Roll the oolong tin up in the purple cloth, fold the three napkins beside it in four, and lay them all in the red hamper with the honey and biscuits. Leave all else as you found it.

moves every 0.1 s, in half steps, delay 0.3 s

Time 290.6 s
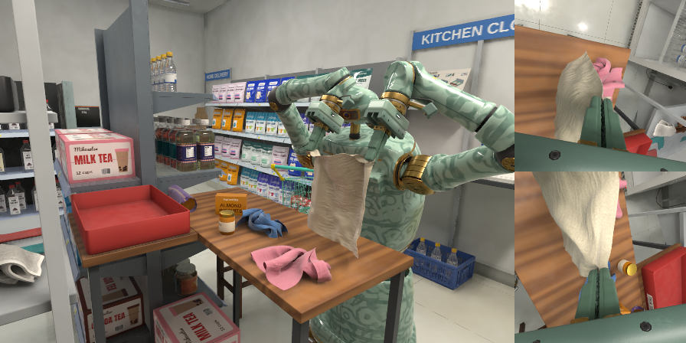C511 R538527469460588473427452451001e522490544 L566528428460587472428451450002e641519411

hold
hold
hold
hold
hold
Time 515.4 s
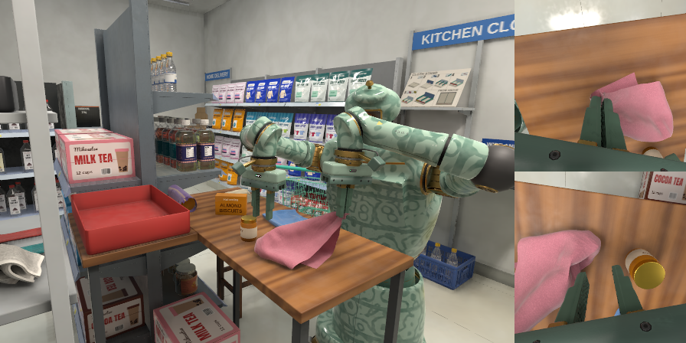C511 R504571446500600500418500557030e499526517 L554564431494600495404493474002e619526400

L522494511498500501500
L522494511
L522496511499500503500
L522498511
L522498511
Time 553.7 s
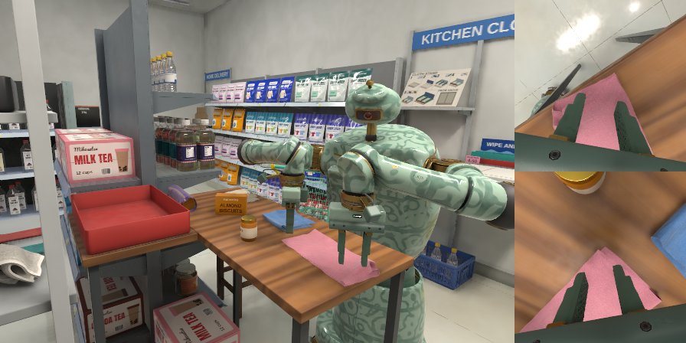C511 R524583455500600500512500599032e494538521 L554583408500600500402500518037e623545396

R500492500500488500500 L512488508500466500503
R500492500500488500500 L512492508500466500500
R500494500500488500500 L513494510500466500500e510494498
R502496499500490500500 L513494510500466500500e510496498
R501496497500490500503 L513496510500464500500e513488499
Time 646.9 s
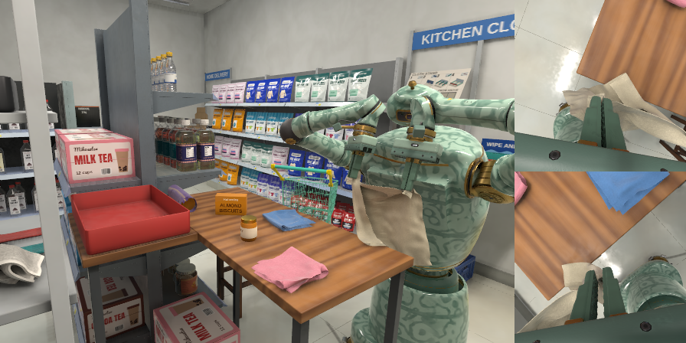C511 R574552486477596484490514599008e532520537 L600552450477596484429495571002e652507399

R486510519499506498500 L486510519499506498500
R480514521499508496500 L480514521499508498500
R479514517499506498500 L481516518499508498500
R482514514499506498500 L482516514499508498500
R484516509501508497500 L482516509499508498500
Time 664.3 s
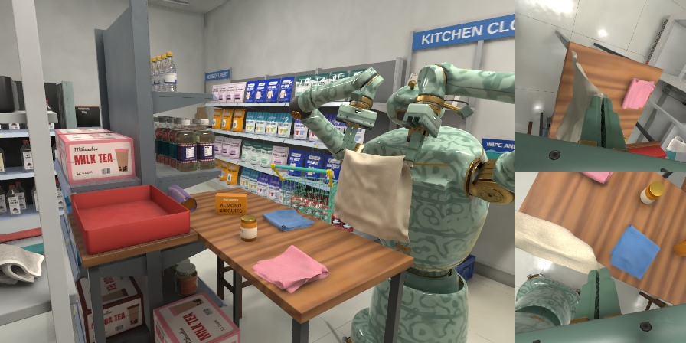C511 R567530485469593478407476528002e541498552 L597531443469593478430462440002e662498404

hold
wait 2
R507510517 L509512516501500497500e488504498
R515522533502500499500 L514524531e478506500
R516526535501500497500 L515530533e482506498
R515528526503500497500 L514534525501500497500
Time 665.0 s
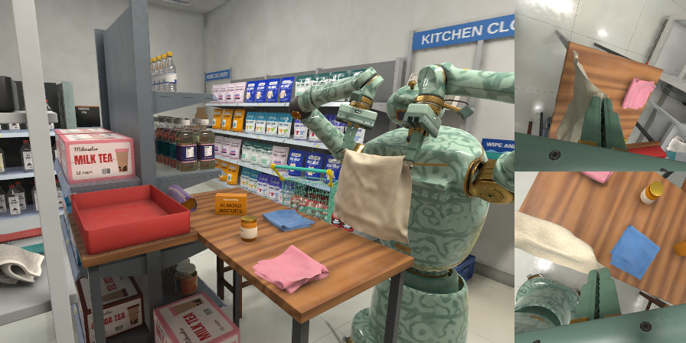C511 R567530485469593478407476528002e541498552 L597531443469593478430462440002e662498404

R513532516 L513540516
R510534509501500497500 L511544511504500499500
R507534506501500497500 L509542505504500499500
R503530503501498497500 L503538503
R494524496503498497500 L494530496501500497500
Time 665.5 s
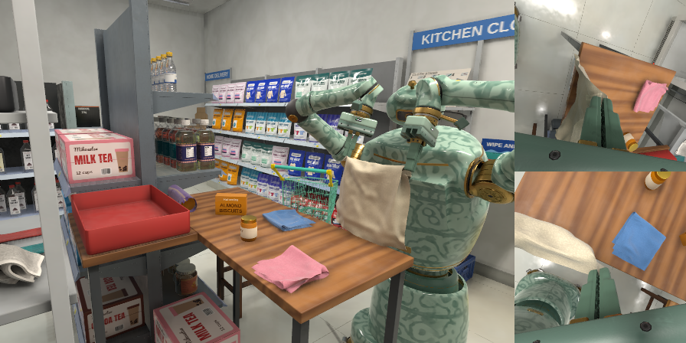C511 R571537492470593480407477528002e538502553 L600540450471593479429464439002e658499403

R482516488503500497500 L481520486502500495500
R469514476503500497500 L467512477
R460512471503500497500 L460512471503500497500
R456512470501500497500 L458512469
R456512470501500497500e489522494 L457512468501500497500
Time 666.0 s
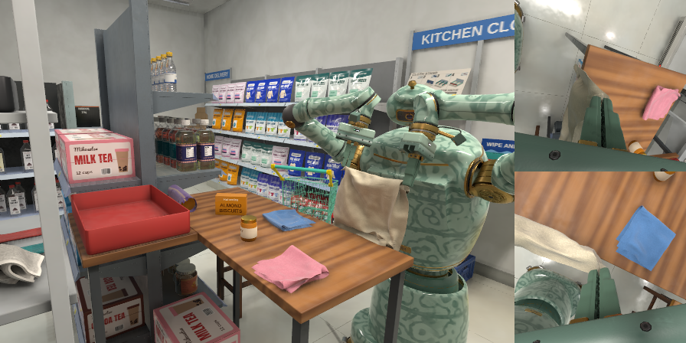C511 R569544491473594481406479527002e535507552 L599549449473595481428467439002e655504400

R457512468 L455510468
R454512466501500497500 L453512467502498499500
R454514465 L454514465502498499500
R454516465 L454516465501500497500
R452520465501500497500 L453518467501500497500
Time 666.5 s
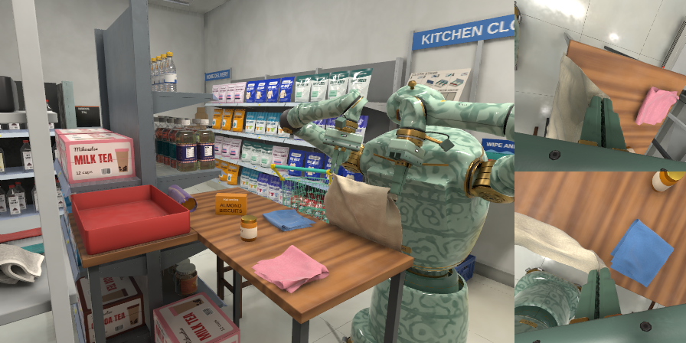C511 R558548483476596484405481527002e532512551 L587553441477596483427471438002e650511398

R453524467502500495500 L453522467503500497500
R453528467502500495500 L452526465503500497500
R454530466503500497500 L452530465503500497500e471540497
R456530466503500497500 L455530468503500497500
R457530468503500497500 L458528469503500497500
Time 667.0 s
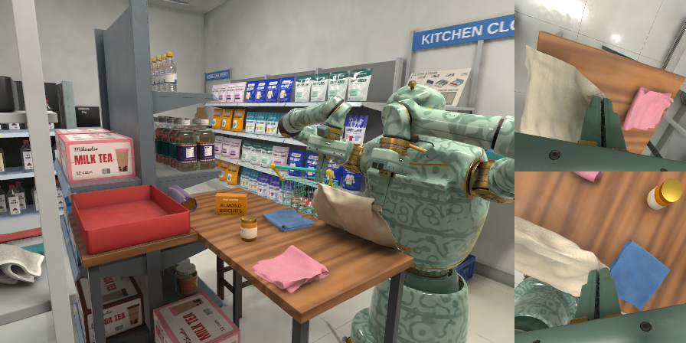C511 R544554473480597486405484527002e531516547 L574558431480597485426475437002e643518397

R460528471 L458524471
R461524472501500497500 L461522472502500499500
R464522474 L464520474502500499500
R464522475501500497500 L464518475502500499500
R467522477 L466518479
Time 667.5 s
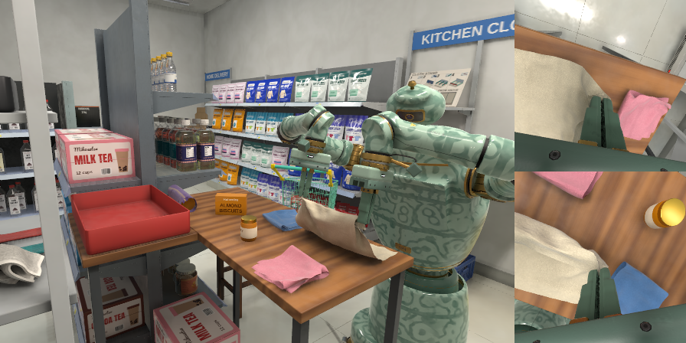C511 R532562464483598489404487526002e530521541 L562566423484598488425480436002e635527397

R470518480 L470516480499500498500
R484510487500500500500 L484508487
L497500497500500500500
L501496502
hold
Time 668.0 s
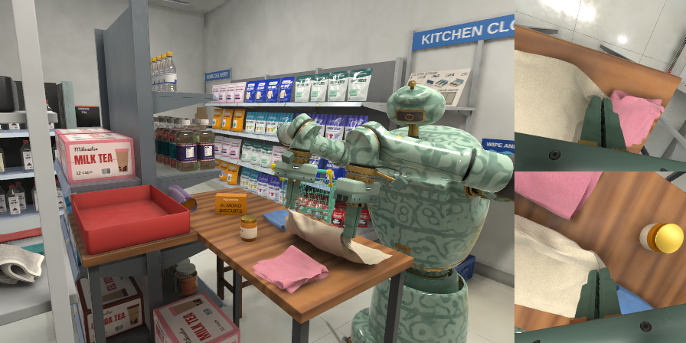C511 R522568458486598490404489526002e531525535 L552572416486599490425483436002e628532400

hold
R512498504501498497500 L517496506502500499500
R522498506503496497500 L534494515503500497500
R528498510503494497500 L540494519
R527500515503494497500 L536498520502500495500
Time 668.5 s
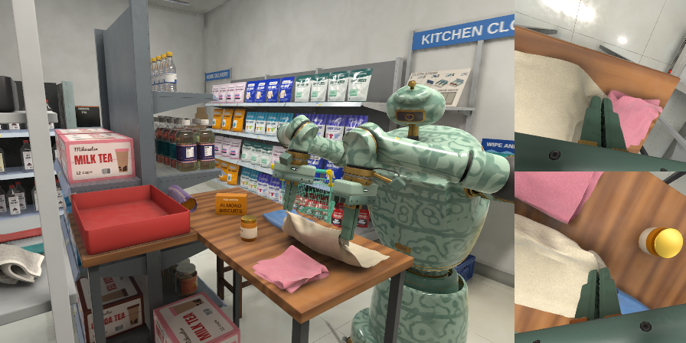C511 R522569457486598490404489526002e531525534 L551572415486599490425483436002e627532400

R527506519503494497500 L532504522504500494500
R529514523505494496500 L531512524
R530522527505494496500 L532520526503500497500
R531528529505494496500 L531524524504500494500
R531534531504492494500 L532530526504500494500
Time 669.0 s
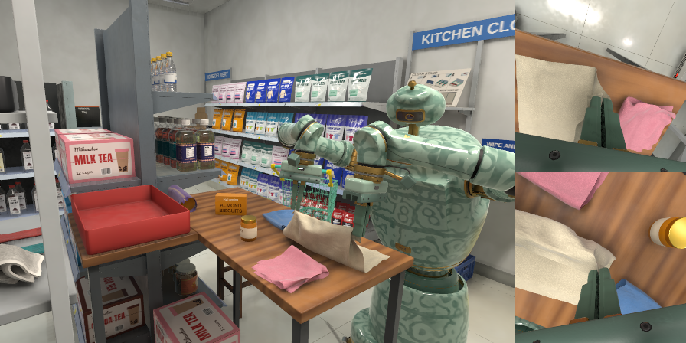C511 R529570461489599492403491520002e530525537 L561572420489599492424487436002e634531396

R531536529504492494500 L532534526504500494500
R530536527504494494500 L531532524504500494500
R527536526504494494500 L529532523506500493500
R523530521504494494500 L523526521504500494500
R517522517505494496500 L517520517502500495500
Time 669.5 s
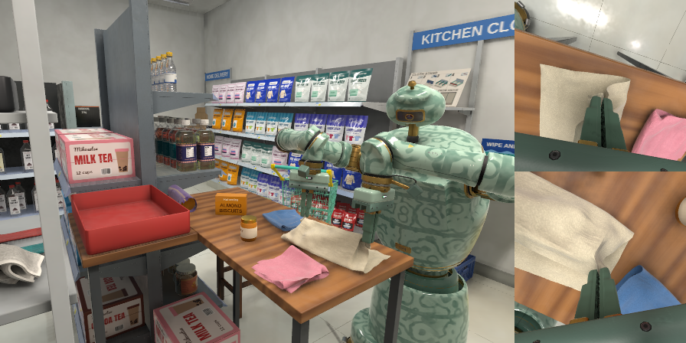C511 R537579468494600495401494514002e527531542 L569580427493600495424492436002e637534394

R515518516503494497500 L516518513503500497500
R515520516503496497500 L516518513505500496500
R517522517503498497500 L517520515
R517522517503500497500 L517522517503500497500
R511514511 L513514510
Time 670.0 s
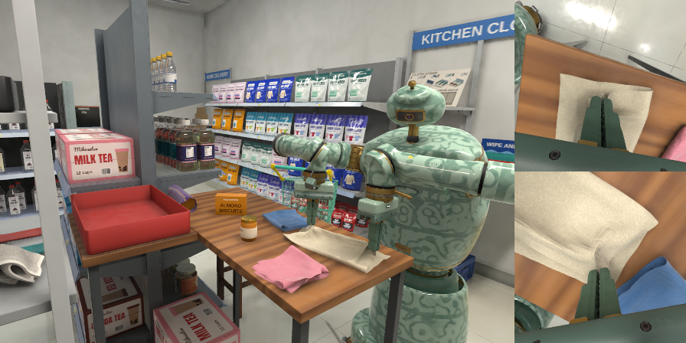C511 R542586472497600498400498509002e526534544 L574586431497600498424497435002e637536393

R504504505501500497500 L506504504
hold
hold
hold
R500508500500498500500 L504506499499496498500
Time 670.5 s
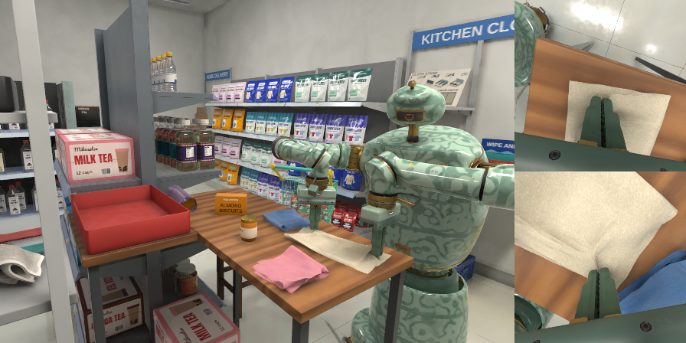C511 R545590475500600500400500508002e525537545 L577591434500600500424500435002e638538393

R499514498500496500500 L506514498499494498500
R498514501500494500500 L506514500500494500500
R498510501499496503510 L508510499500494500510
R499504503499498503507 L509506501500496500507
R497504503500498500509 L508506499500498500513
R497504503 L506504500
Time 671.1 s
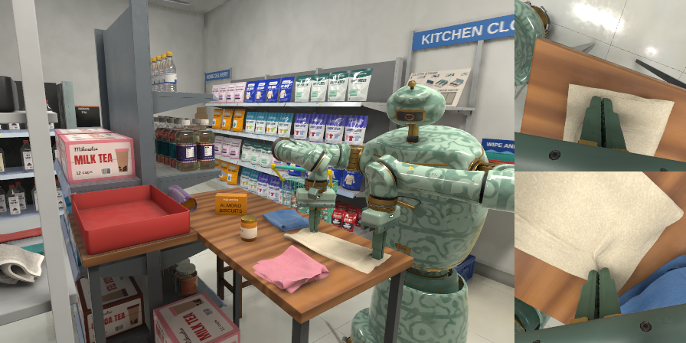C511 R544592475501600500400501506002e525538545 L578593434500600500426500433002e638539392

R496504506500500500508 L507504502500500500508
R497504508 L508504503
R496504506502500499508 L508504503499500498507
R496504506 L507504502
L506504500
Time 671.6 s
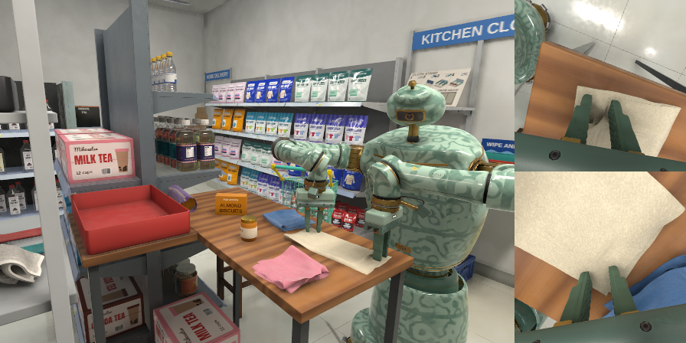C511 R544592476500600499400500504023e525538546 L580593434499600500427500431022e640539392

hold
R499504503
R499498503 L503498501
R499490503 L503490501
R501478502 L503478501
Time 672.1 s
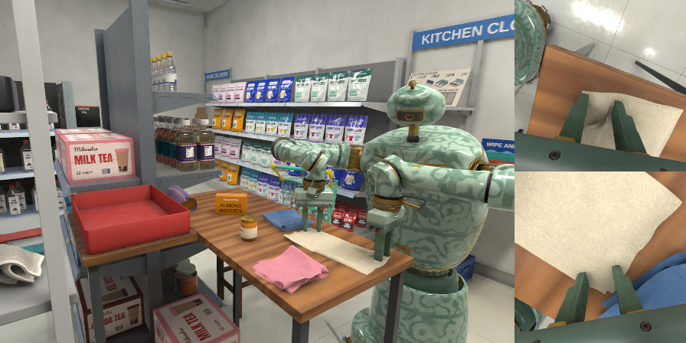C511 R543592477500600500400500504030e525538547 L581593434499600500427499431030e640539392

R501468502501502502505 L503470501500498500505
R497464499501508502500 L502466495500492500500
R492464497500514500504 L502466488500486500505
R485464495500518500500 L503464480500482500500
R481460495498520501505 L504462473500482500505
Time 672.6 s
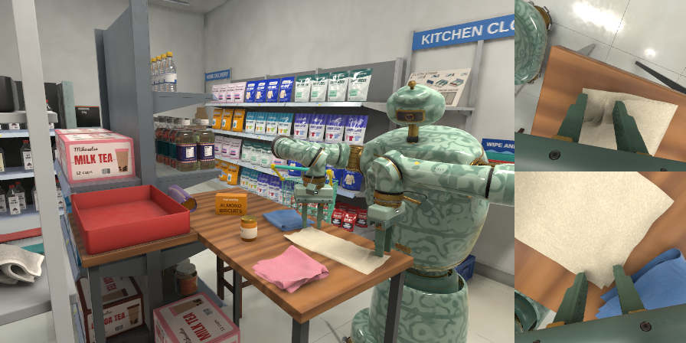C511 R543588477500600500400500506036e525534547 L581588434500600500428500430034e641535392

R476456493500520500500 L506458465500482500500e522484496
R473454491500516500500 L505458464500482500500
R483472494500510500500 L503474475
L501490491500496500500
hold
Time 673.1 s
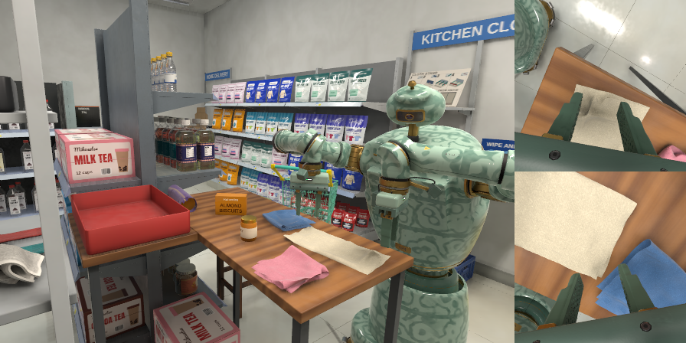C511 R538578476500600500402500521045e526530547 L582579428500600500439500421044e645530391

hold
hold
R501498502
L499500503500492500500
L496502506500478500500
L495504509500468500497
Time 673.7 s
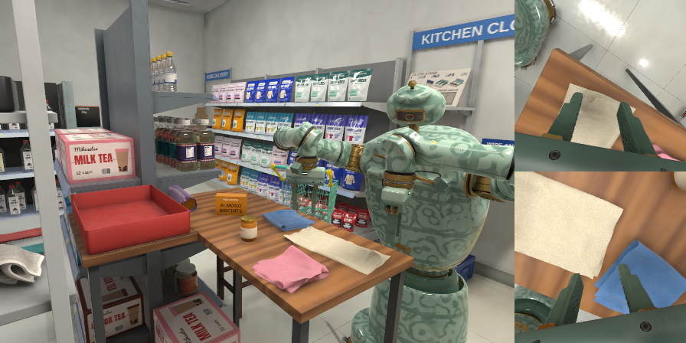C511 R536575475500600500403500525045e527528546 L582576425500600500443500418044e647528391

L495504509500464500500
L495504509500464500500
L493504509500464500500
L493502509500464500497
L493502509501464502500
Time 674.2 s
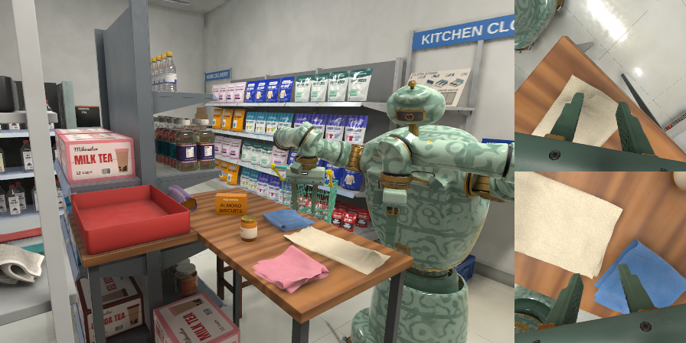C511 R536575475500600500403500525045e527528546 L581577427500600500468500405041e645526393

L495504509501464502500
L495504509498464501500
L493504509500464500496
L493504509500464500500
L495504509500464500500
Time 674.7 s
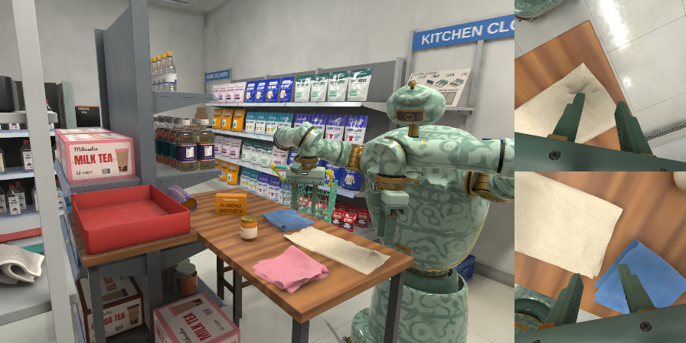C511 R536575475500600500403500525045e527528546 L579578429500600500502500400038e643523394

L495502509500464500500
L493502509500464500497
L493504509501464502500
L495504509501466502500
L495504509500466500500
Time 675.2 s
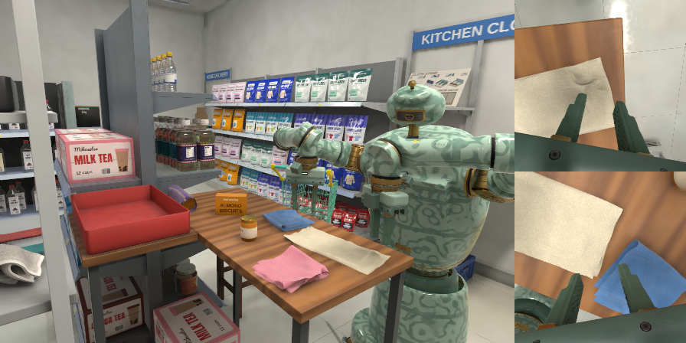C511 R536575475500600500403500525045e527528546 L577580431501600500532500405031e641520396

L494502507500472500500
hold
hold
L503498501498500501500
hold
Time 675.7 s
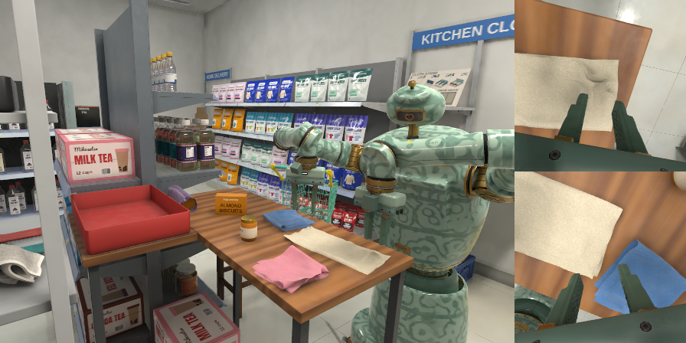C511 R536575475500600500403500525045e527528546 L575581433500600500558500418031e639517398

L501500502500500500500
R506500483501504502503 L503500501500500500491
R514504454501514502500 L507500502
R521506434500520500500 L511500500500500500485
R522508431498522501500 L511502500
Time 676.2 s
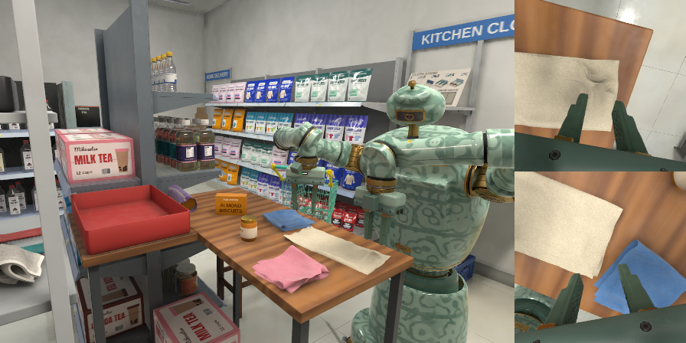C511 R536575474500600500403500526048e527528545 L575581433500600500558500418030e639517399

R519508434498522501504e522516435 L510502503500500500494
R519508439498522501500 L509504505
R518512443498520501500 L509504505500500500492
R516514448498520501500 L509506505
R514514454498522501505 L509508507
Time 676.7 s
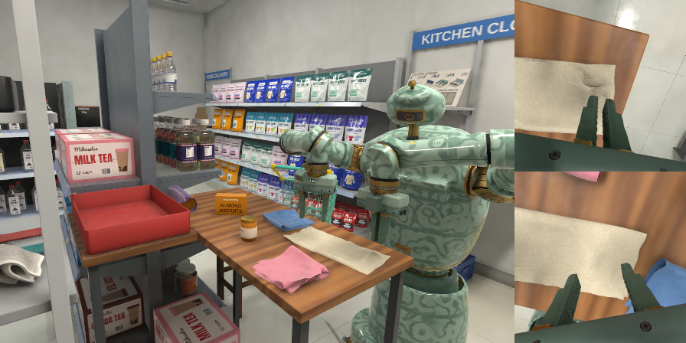C511 R541577458500600500410500543052e532530530 L577581433500600500558500418008e640517398

R512514461498522501500 L508510510
R512514465500522500500 L509512512
R510514472500520500500 L508516514
R507516480498520501505 L507518512
R504516488498522501500 L504518511
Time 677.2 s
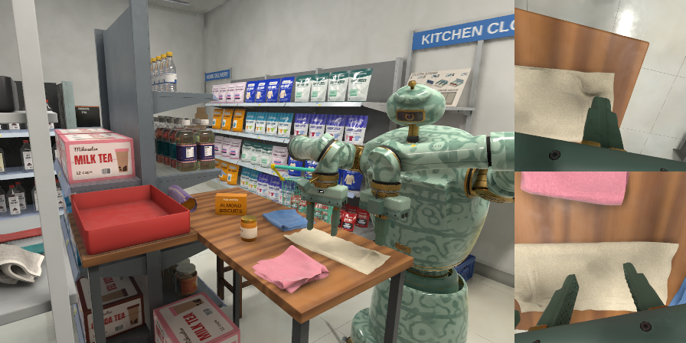C511 R545581444500600500421500562057e539533516 L580584435500600500558500418000e641518397

R502518493498516501500 L503514507
R503518497 L503512503
R503520501500502500500 L502510499
R501522502 L500508500
R501526502 L501508502
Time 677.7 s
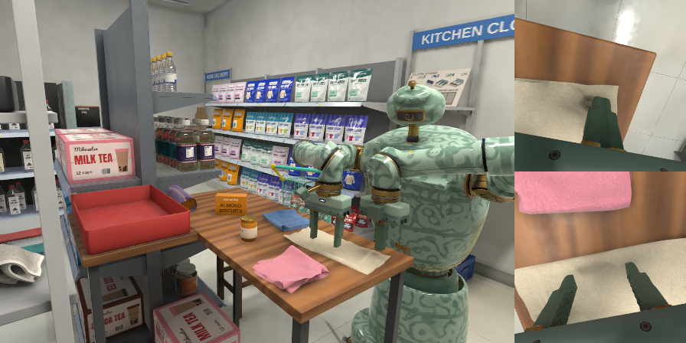C511 R546586441500600500431500573062e541537513 L581589437500600500558500418000e640520397

R501526502 L501506502
R501520502 L500504500
hold
hold
hold
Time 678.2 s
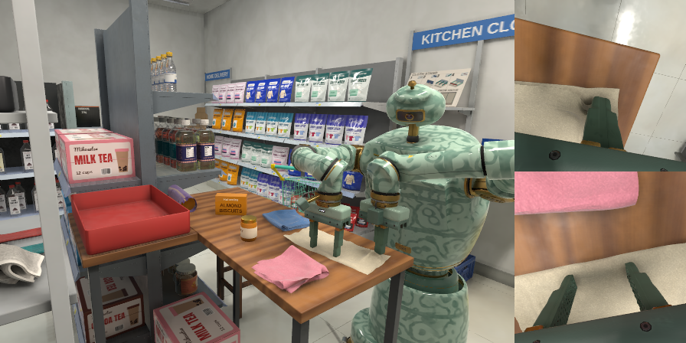C511 R546592441500600500432500573062e540540513 L580591437500600500558500418000e639521397

L503502501
L503506501
L500508500
L500508500
hold
hold
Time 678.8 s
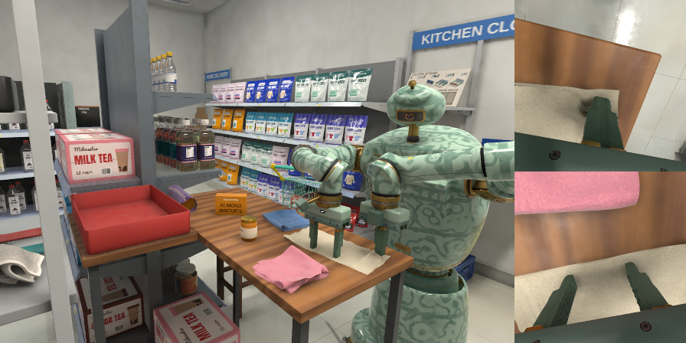C511 R546593441500600500432500573062e540541513 L581592437500600500558500418000e639522397

hold
L508502499
L516502498
L521502498
L520502496
L522502496
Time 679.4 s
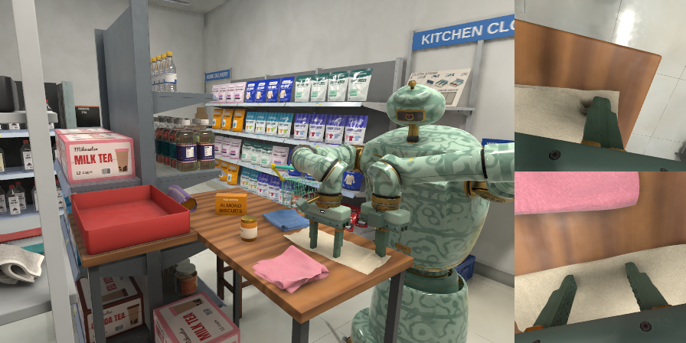C511 R546593441500600500432500573062e540541513 L582593437500600500558500418000e640522396

L523502497
L521502498
L518502497
hold
L504498499
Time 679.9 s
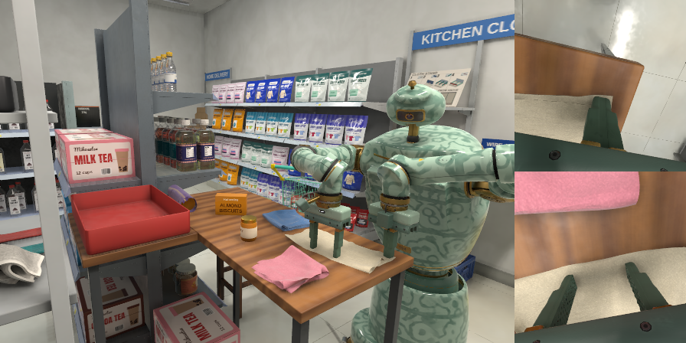C511 R546593441500600500432500573062e540541513 L587593436500600500558500418000e645522394

R500504500 L498482501
L495466504500500500513
L489462504500498500500
L485468506500496500513
L477474507500496500500
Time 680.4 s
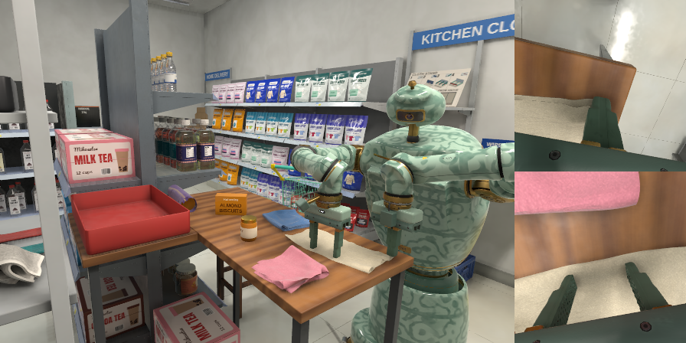C511 R546593441500600500432500573062e540541513 L588589436500600500558500418011e646520394

L471478509500496500513
L466480511500494500500
L460482514500494500512
L454488514500496500500
L454492514500496500500
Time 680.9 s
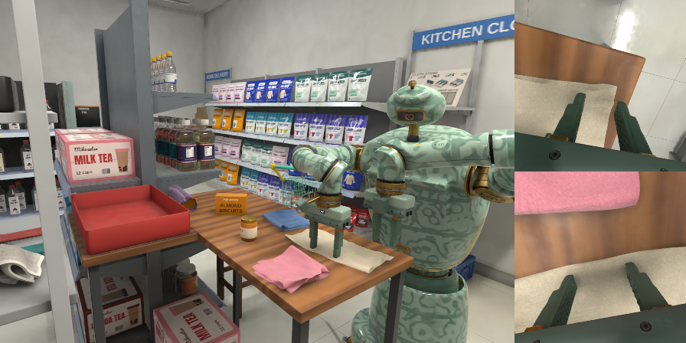C511 R546593441500600500432500573062e540541513 L582583438500600500561500420037e643516397

L471496509
hold
hold
hold
L492504518501498502504
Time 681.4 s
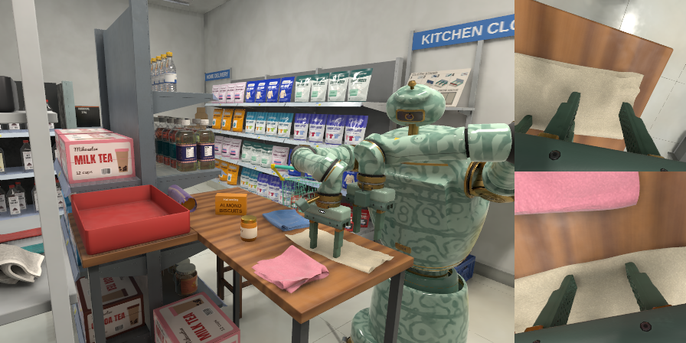C511 R546593441500600500432500573062e540541513 L572581441501600500563499423049e633514403

L484508535500496500508
L480512542
L481516540500496500504
L482520537501496502500
L482522535
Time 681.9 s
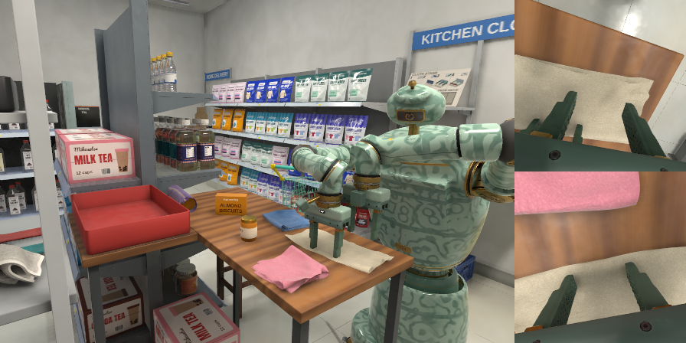C511 R546593441500600500432500573062e540541513 L570582446501600500565499424057e631514405

L481528533500498500500
L483532528
L490528517
L498522505
L500516500
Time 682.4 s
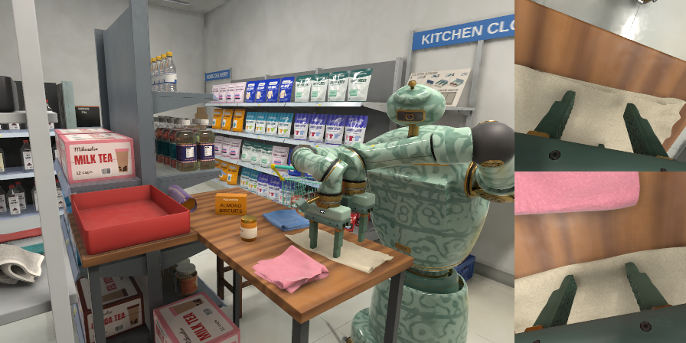C511 R546593441500600500432500573062e540541513 L565589456501600500567499426061e620517412

L500510500
L500506500
L502504499
hold
hold
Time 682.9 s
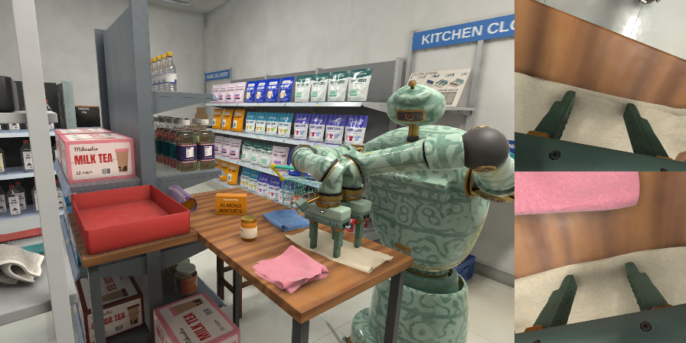C511 R546593441500600500432500573062e540541513 L564593457500600500567500426061e619519412

hold
R501504502500500500490 L502504499500500500492
R501504502500500500490
R502504499500500500497
hold
hold
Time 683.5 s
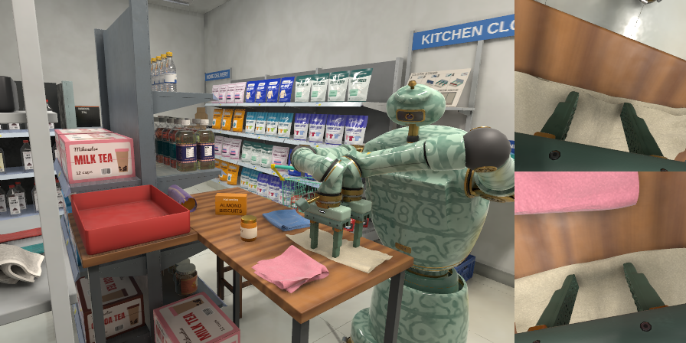C511 R546593441500600500432500573052e540541513 L564593457500600501567501426054e619519412

R500504500500500500492 L500504500498500501493
hold
L502504499499500498500
hold
hold
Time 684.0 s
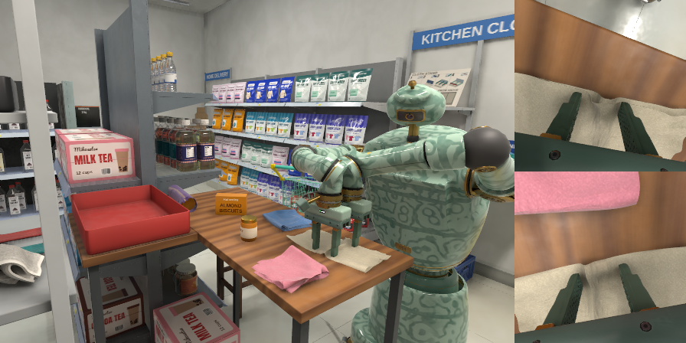C511 R546593441500600500432500573047e540541513 L564593457499600500567500426047e619519412

hold
R501504502500500500493 L502504499500500500493
hold
hold
hold
R500504500502500499492 L502504499499500498492
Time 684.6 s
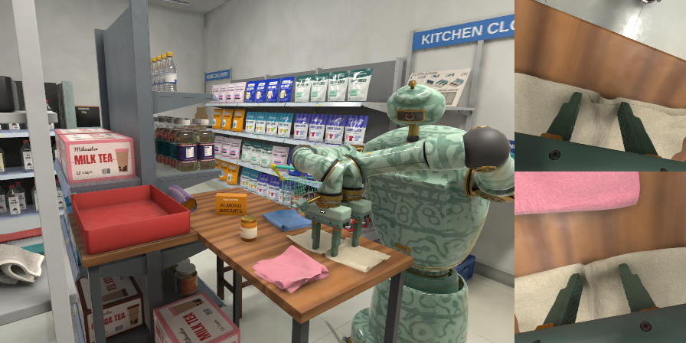C511 R546593441500600499432500573042e540541513 L564593457500600500567500426040e619519412

hold
hold
hold
R500504500500500500495 L500504500500500500495
hold
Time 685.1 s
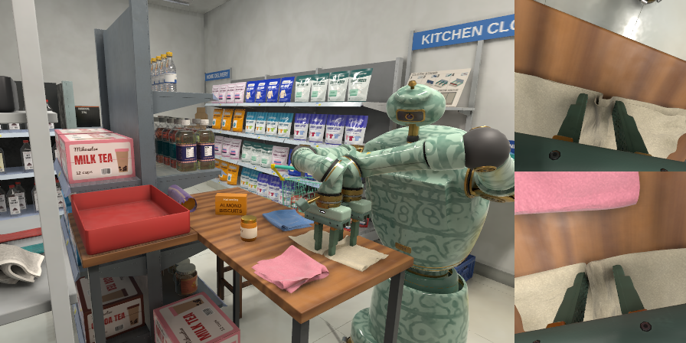C511 R546593441500600500432500573032e540541513 L564593457500600500567500426032e619519412

hold
hold
R500504500500500500493 L502504499500500500493
hold
hold
hold
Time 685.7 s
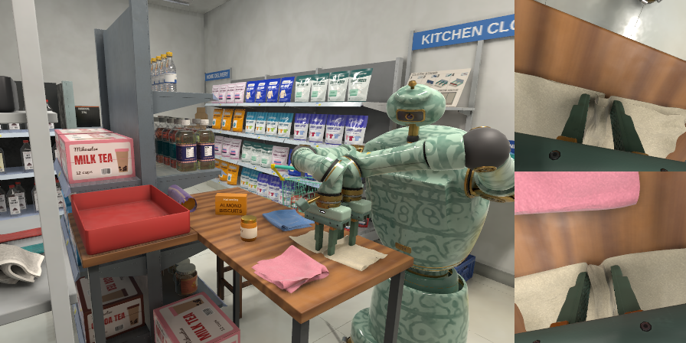C511 R546593441500600500432500573021e540541513 L564593457500600501567501426021e619519412

R500504500500500500496 L502504499499502498497
hold
hold
hold
R500504500500500500496 L502504499498500501495
hold
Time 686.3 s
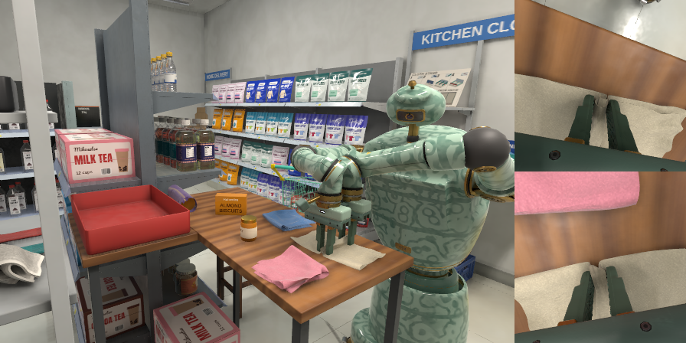C511 R546593441500600500432500573017e540541513 L564593457500600500566500425018e619519412

L500504500500500500500
hold
R501504502500498500495 L502504499500500500495
hold
hold
